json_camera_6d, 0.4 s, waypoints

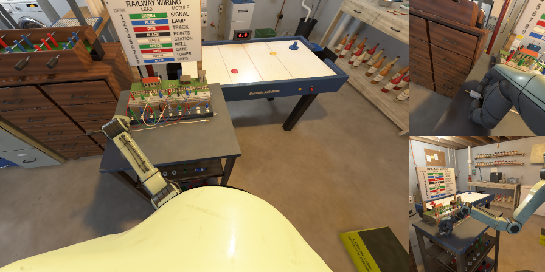R -461 -15 832, -35 51 78, -13 -85 50, 9, tips 22 36 128, 24 77 131, 8 52 90, -13 49 80. Base. Camera 668, 0 -58 -81
{"arm": {"position": [-0.461, -0.015, 0.832], "rotation": [-0.926, -0.079, -0.369, -0.128, -0.854, 0.504], "gripper": 0.009, "thumb": [0.022, 0.036, 0.128], "index": [0.024, 0.077, 0.131], "middle": [0.008, 0.052, 0.090], "ring": [-0.013, 0.049, 0.080]}, "base": [0.000, 0.000, 0.000]}

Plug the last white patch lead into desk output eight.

{"arm": {"position": [-0.463, -0.017, 0.837], "rotation": [-0.865, -0.266, -0.425, -0.034, -0.814, 0.579], "gripper": 0.010, "thumb": [0.022, 0.036, 0.128], "index": [0.024, 0.077, 0.131], "middle": [0.008, 0.052, 0.090], "ring": [-0.013, 0.049, 0.079]}, "base": [0.000, 0.000, 0.000]}
